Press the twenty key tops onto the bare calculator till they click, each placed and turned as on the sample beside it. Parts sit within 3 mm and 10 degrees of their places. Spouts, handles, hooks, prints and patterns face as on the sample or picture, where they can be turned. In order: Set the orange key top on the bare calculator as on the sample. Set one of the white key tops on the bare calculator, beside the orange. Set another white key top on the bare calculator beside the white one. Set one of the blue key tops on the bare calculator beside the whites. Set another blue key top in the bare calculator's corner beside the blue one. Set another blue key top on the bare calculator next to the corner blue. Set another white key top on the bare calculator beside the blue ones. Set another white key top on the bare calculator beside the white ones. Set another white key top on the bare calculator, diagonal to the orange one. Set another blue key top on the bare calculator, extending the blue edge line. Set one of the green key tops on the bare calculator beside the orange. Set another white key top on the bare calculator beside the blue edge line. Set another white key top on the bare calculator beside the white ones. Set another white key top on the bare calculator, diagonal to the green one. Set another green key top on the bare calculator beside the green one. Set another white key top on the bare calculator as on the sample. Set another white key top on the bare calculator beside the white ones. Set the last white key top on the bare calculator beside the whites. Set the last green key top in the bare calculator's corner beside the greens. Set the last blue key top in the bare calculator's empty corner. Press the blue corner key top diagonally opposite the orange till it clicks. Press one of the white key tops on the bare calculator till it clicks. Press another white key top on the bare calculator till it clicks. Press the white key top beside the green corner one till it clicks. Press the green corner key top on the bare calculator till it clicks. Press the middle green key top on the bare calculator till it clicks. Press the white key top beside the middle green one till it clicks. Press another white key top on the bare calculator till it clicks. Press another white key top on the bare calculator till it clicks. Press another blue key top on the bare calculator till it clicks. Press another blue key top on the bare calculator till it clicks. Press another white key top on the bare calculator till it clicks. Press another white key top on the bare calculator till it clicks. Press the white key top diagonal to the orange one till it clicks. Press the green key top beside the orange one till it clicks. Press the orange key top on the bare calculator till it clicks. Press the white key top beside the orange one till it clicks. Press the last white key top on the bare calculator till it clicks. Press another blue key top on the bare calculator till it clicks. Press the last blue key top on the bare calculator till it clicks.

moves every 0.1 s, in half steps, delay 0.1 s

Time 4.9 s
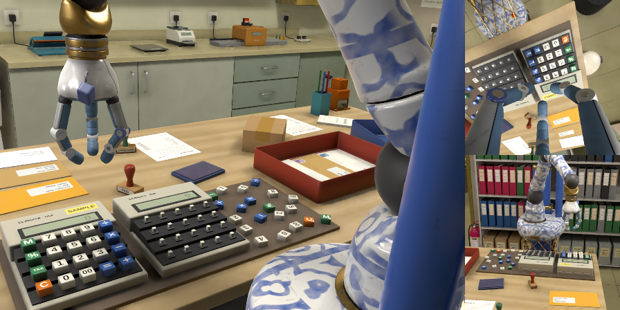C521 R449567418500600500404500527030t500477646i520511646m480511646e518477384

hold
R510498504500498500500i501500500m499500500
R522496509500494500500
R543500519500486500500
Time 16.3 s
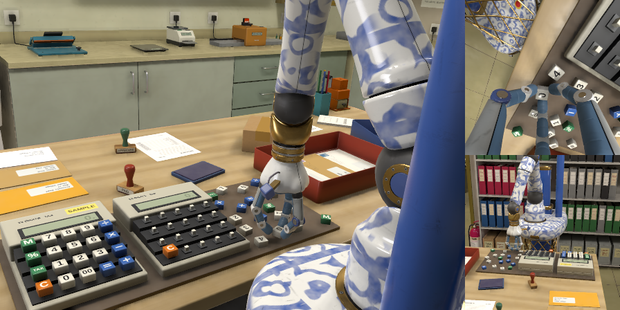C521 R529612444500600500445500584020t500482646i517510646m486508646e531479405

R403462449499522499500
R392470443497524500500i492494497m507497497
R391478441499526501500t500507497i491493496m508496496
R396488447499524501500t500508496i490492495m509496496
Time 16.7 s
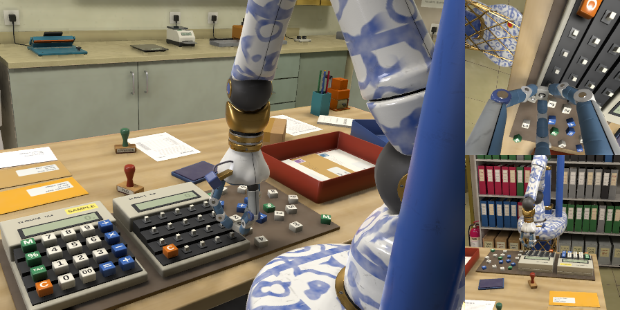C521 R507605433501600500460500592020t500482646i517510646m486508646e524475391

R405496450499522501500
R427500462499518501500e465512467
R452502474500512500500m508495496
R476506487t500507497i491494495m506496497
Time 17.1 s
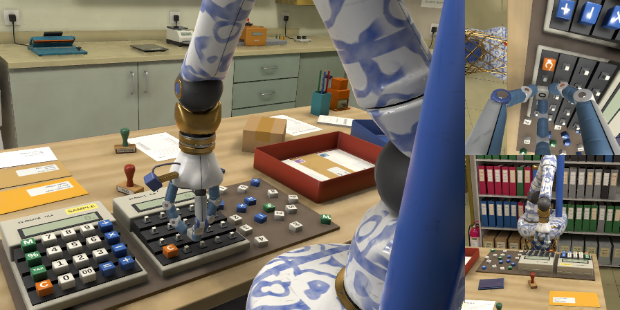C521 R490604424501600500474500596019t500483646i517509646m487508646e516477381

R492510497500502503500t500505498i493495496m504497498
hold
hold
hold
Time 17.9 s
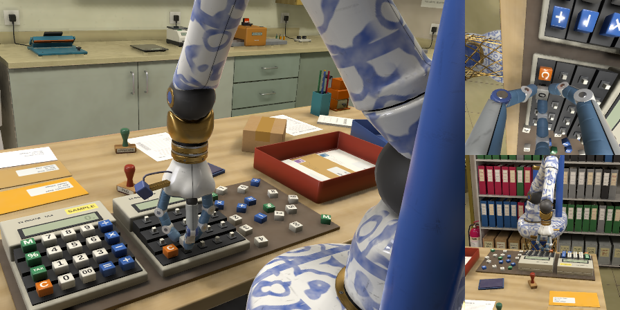C521 R487607423500600500476500597020t500482646i517510646m486508646e513479381

R501510501t500501499i498499499m501499499
R500508500t500499500i501500500m499500500
hold
R500500500500502500500t500501500
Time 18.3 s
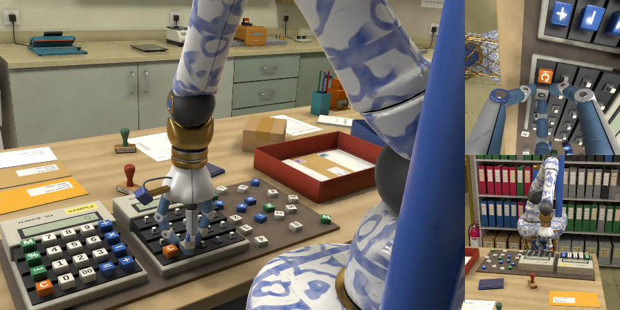C521 R487610423500600500476500597022t500480646i518510646m485508646e511481383

hold
Rm501500500
Rt500498500i503502501m498502500
Rt500496500i504503501m497503500
R500498500
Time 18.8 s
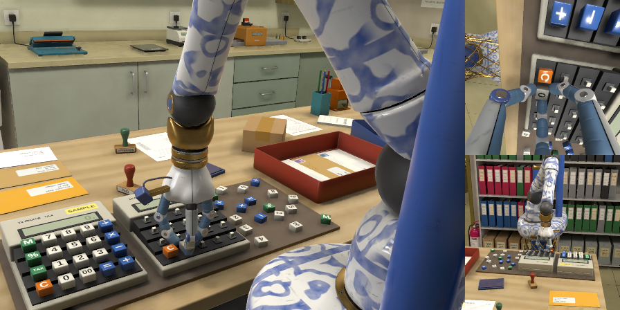C521 R487610423500600500477500597023t500480647i518510646m484509646e511481383

Ri504503500m498501500
Ri502501500m498501500
R500498500i499499500
R500496500m498501500
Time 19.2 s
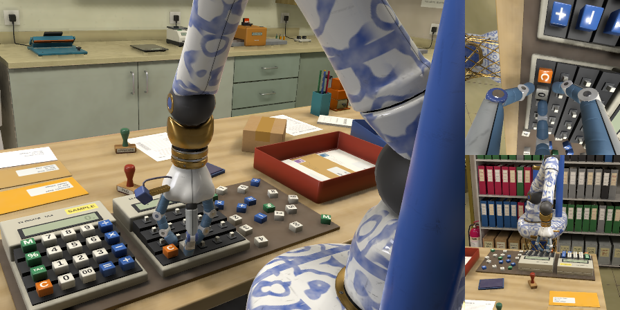C521 R487609423500600500477500597031t500477647i522513646m481511646e512481382

R504492501
R508488506500498500500
R522482515500496500500
R542478526500494500500
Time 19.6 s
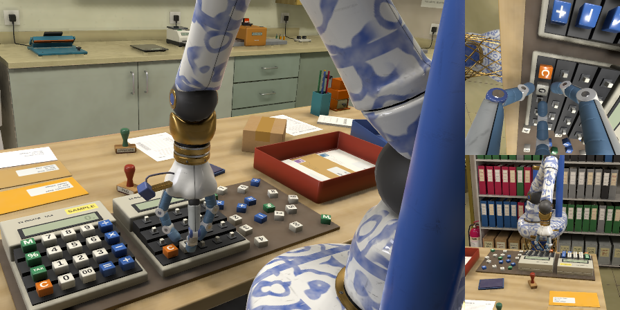C521 R488607424500600500476500597031t500477647i521512646m480512646e513480382

R566482542500490500500
R587488555500486500500
R599494563501484499500
R605498566501484499500
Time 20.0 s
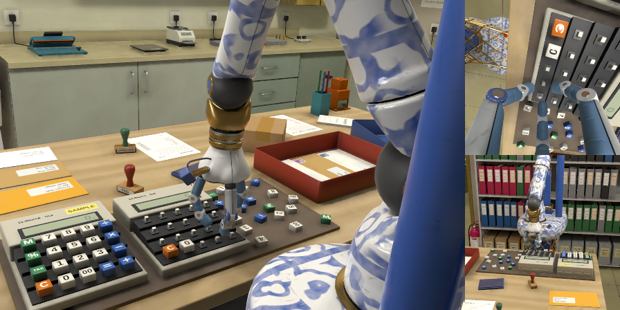C521 R504604434499600500468500595031t500477647i521512646m480512646e521476387

R605500566501484499500
R605502566501484499500
R596508560500486497500
R584516553500488497500e516518551
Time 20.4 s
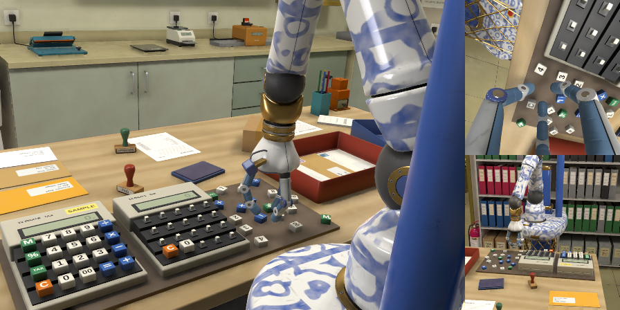C521 R528604448499600500457500590031t500477647i521512646m480512646e530476398

R561526538501490499500e509520547
R540528528501494499500
R521522513
R507514504500498500500
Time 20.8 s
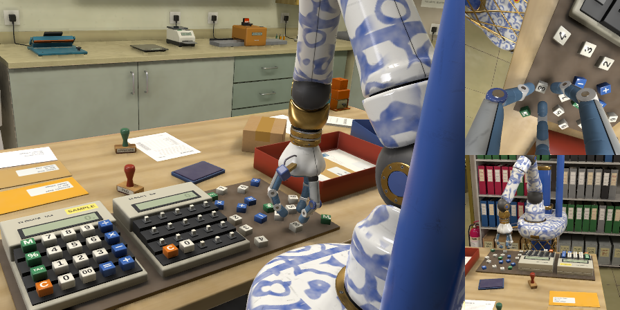C521 R540609455500600500451501587031t500477647i521512646m480512646e534479409

hold
R500502500
hold
hold
R499508501500498500500
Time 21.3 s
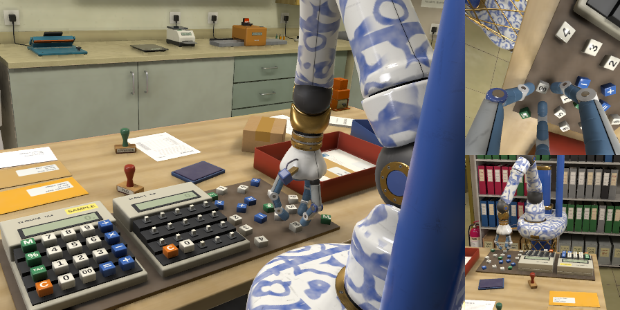C521 R541611455500600500450500587031t500477647i521512646m480512646e534481411

R499518501500496500500
R500520503500496500500
R501518501t500503500i498499500m501499500
R500514500t500505500i496498500m503498500
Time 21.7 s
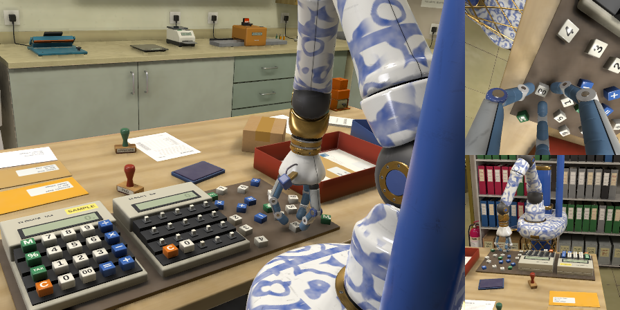C521 R540614456500600499448501586031t500477647i521512646m480512646e534482413

R500508500t500505500
Rt500505500i496498500m503498500
Ri496498500m503498500
Rt500500499i500501500m503498500
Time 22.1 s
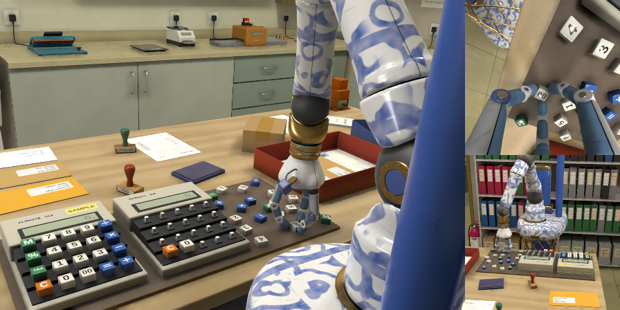C521 R540616456500600499448501586023t500482647i517510646m482510646e534483415

Rt500503498i497498498m503498498
R499500499500498500500t500506497i492495496m507496496
R490494493500490500500t500508497i490494495m508496496
R478486485501480499500
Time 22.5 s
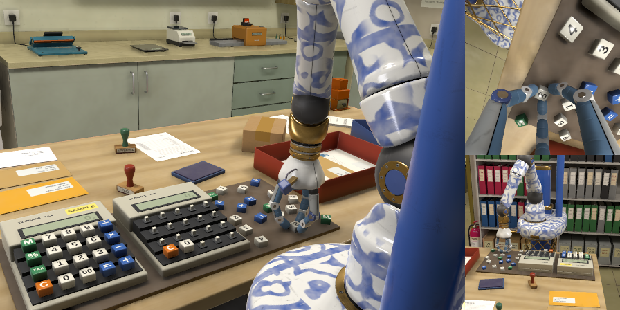C521 R540616456500600499448500585020t500483646i516509646m483509646e534483415

R457474472501460499500
R436466459500440500500m509496496
R418462449499422501500i491495496
R402462439499408501500t500507497i490495495m510495495
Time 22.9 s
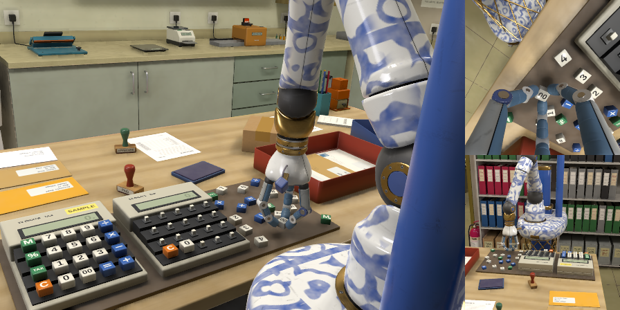C521 R531611450501600500425500566019t500484646i516509646m483509646e532479407

R395470434500402500500
R397478433500402500500
R406488440499410501500
R419496450499422501500
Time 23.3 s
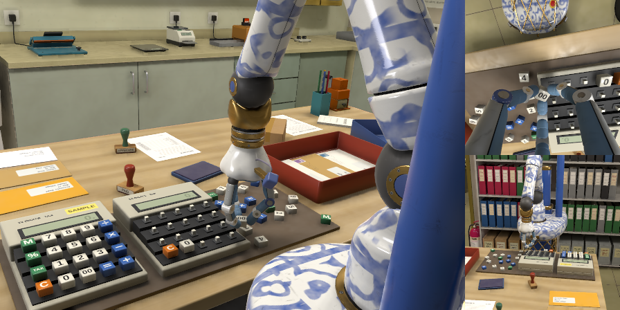C521 R509604437501600501400501499019t500485646i516509646m484509645e531474396

R439500462499442501500e480506488
R460504472499462501500
R479506487499480501500
R493508496
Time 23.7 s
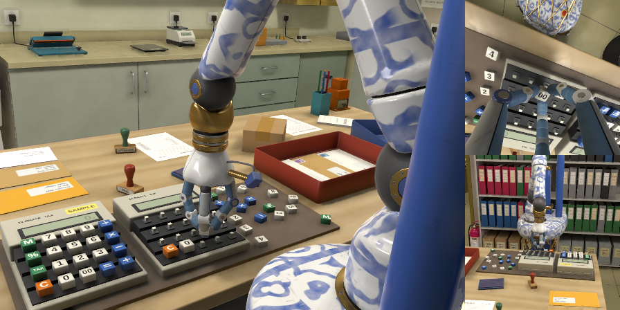C521 R495604428501600500411500454019t500485646i516509646m484509645e527475393

R500506500
hold
hold
R503508500500494500500
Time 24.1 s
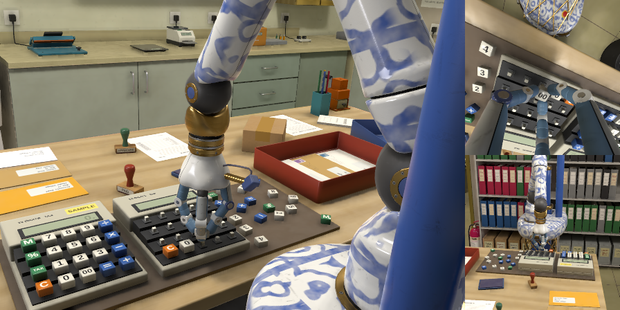C521 R494605427500600500412500452019t500485646i516509646m484509645e526476394

R504516499500490500500
R501518499500492500500
R500514500t500505498i492496496m508497497
R500510500t500502499i497499499m503499499
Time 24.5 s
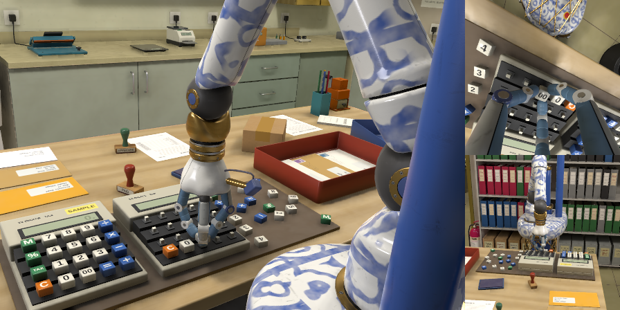C521 R494608427500600500415500447019t500485646i516509646m484509645e525477396

R500506500t500499500i501500500m499500500
R500504500
hold
hold
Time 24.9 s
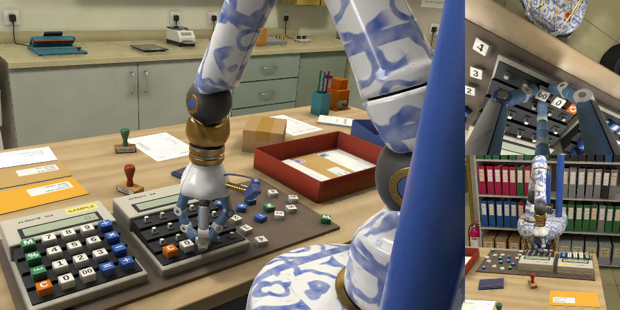C521 R494610427500600500415500447021t500483646i517509646m483509645e524478397

R501500501t500498500i501501500m497502501
Rt500496500i503502500m496503501
R500498500i503503500m496503501
Ri501501500m496502501
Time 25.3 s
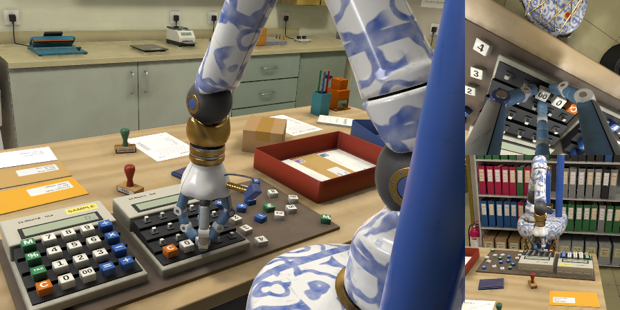C521 R494610427500600500415500447025t500481646i518510646m482510645e524478397

R500498500m498501500
R500496500t500499500
R501490501t500498500m501500500
R504484507i501500500m501499500
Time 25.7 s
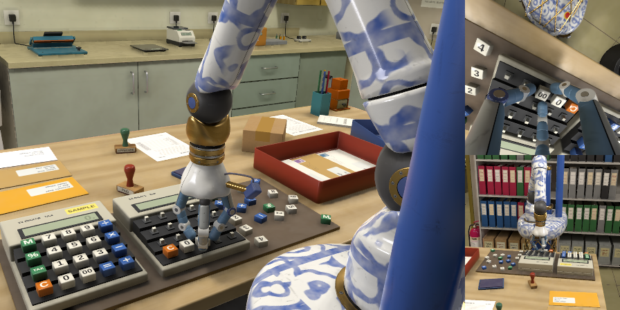C521 R494609427500600500415500447030t500479646i520511646m479512646e524478396

R511476526i501501500
R518472544500498500500t500499501m500500501
R528474567
R536480590500496500500
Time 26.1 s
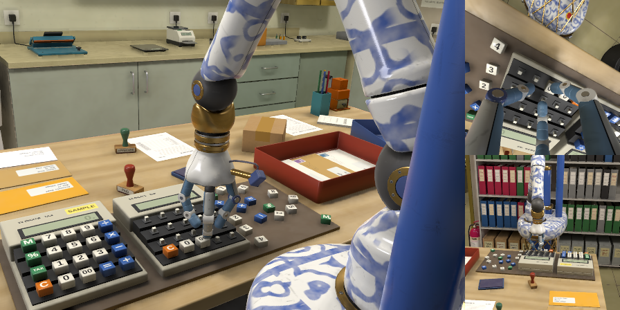C521 R496604433500600500415500447031t500477646i520512646m479512646e528476396

R543488606500494500500
R546496614
R547500616503496500500
R546504614503494500500
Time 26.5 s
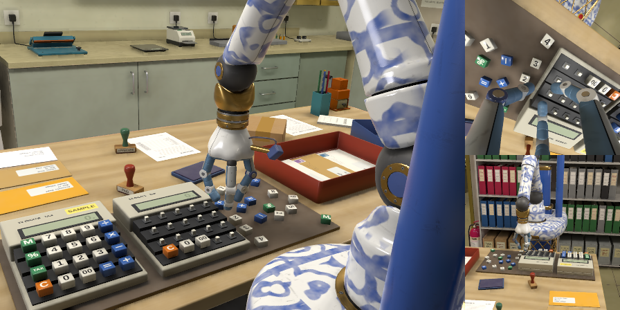C521 R506601455500600499417499444032t500476647i520512646m479512647e532479407

R542512601
R535524586503496500500e502538554
R526534564
R516536543
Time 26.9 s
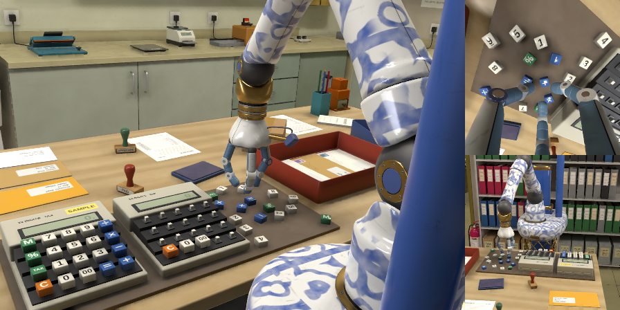C521 R516604477500600499419500441032t500476647i520512646m479512647e535487420

R508528520
R501518504
R500510500
hold
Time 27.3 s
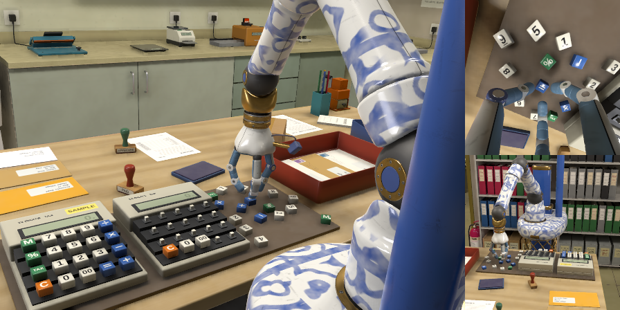C521 R518611483500600500420500441032t500476647i520512646m479512647e535492426

hold
R499498499
hold
hold
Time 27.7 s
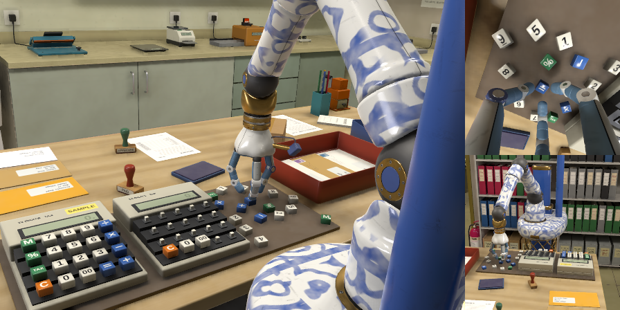C521 R518611483500600500420500441032t500476647i520512646m479512647e535492426

R500508500500496500500
R500518500
R500520500500498500500
R500516500t500504500i499499501m503498500
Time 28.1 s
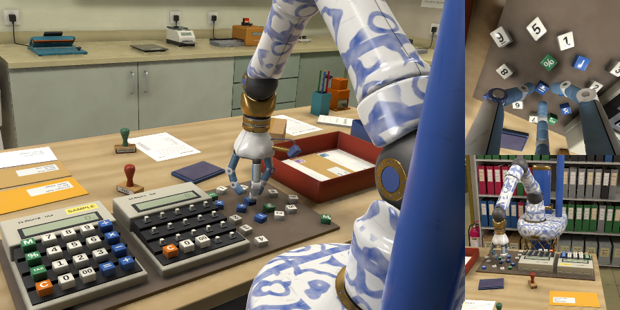C521 R518613483500600500421500439032t500476647i520512646m479512647e535493427

R500512500t500506500i497498501m505497500
R500508500t500506500i496498501m505497500
Rt500504500i495497500m505497500
R501502499t500503499i497498499m503498499
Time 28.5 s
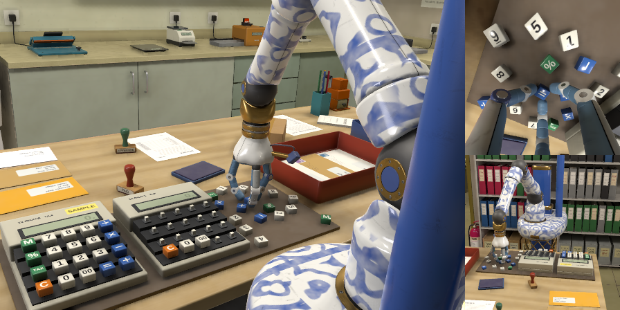C521 R518616483500600500421500439024t500482647i518511647m483510647e534495428

Rt500505497i493496496m507496496
Rt500508496i490494494m511494494
R500498500i490494494
R499482496i490495495
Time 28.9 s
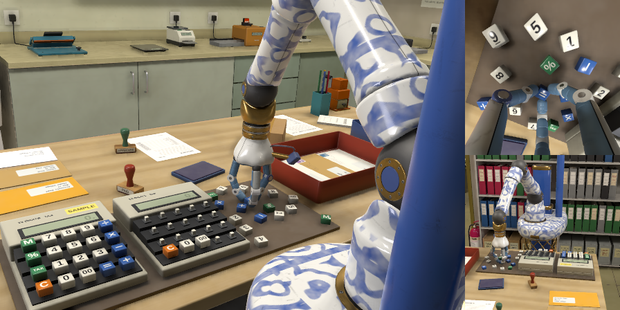C521 R518616483500600500421500439019t500484646i517509646m484508646e534495428

R496464490t500507497
R489450469500498500500
R481446443m511495495
R473462415
